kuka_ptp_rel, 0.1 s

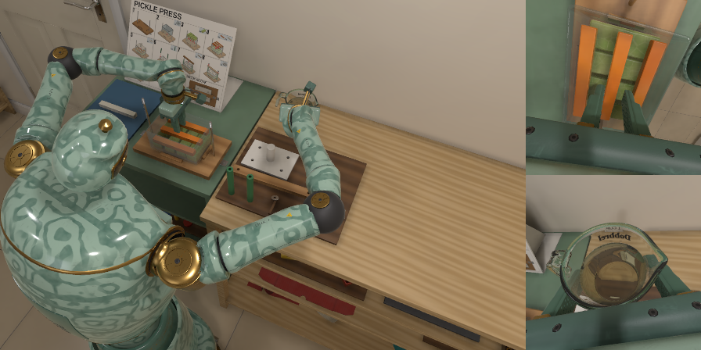R joints 121 43 -110 92 -115 39 26, 699 -176 204, 73 36 -58, 44 -90 0, 85. L joints 116 34 -101 102 -110 103 -47, 498 144 116, -1 0 -100, -99 -17 1, 25. Torso joints 259. Base. Camera -149 -571 1123, 51 31 -81, 55 -84 2

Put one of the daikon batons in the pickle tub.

R: PTP_REL {A1 0.03, A2 0.01, A3 0.00, A4 0.06, A5 -0.06, A6 0.03, A7 0.06}
R: GRIP(74.6)
L: PTP_REL {A1 2.27, A2 1.75, A3 0.07, A4 0.75, A5 0.87, A6 1.87, A7 -1.89}
